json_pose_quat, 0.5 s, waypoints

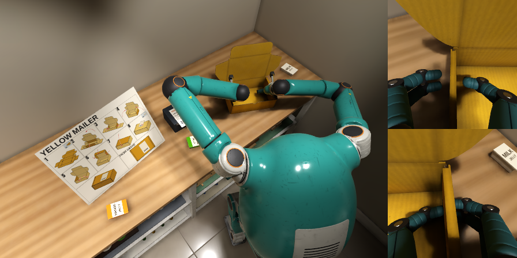R 558 -130 12, 60 -17 -78, -6 -98 17, 5, tips 0 -22 129, 12 1 131, -12 0 131. L 551 108 45, 66 2 -75, -1 -100 -4, 34, tips 0 26 129, 12 -25 130, -12 -25 130. Base. Camera -214 411 976, 52 -9 -85, -17 -98 0
{"right": {"position": [0.558, -0.130, 0.012], "rotation": [0.092, 0.943, -0.002, 0.320], "gripper": 0.005, "thumb": [0.000, -0.022, 0.129], "index": [0.012, 0.001, 0.131], "middle": [-0.012, 0.000, 0.131]}, "left": {"position": [0.551, 0.108, 0.045], "rotation": [0.016, -0.935, 0.013, -0.355], "gripper": 0.034, "thumb": [0.000, 0.026, 0.129], "index": [0.012, -0.025, 0.130], "middle": [-0.012, -0.025, 0.130]}, "base": [0.000, 0.000, 0.000]}

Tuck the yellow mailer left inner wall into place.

{"right": {"position": [0.560, -0.133, 0.003], "rotation": [0.097, 0.938, -0.002, 0.332], "gripper": 0.000, "thumb": [0.000, -0.015, 0.126], "index": [0.012, -0.005, 0.128], "middle": [-0.012, -0.004, 0.128]}, "left": {"position": [0.555, 0.106, 0.027], "rotation": [0.015, -0.935, 0.012, -0.355], "gripper": 0.035, "middle": [-0.012, -0.026, 0.130]}}
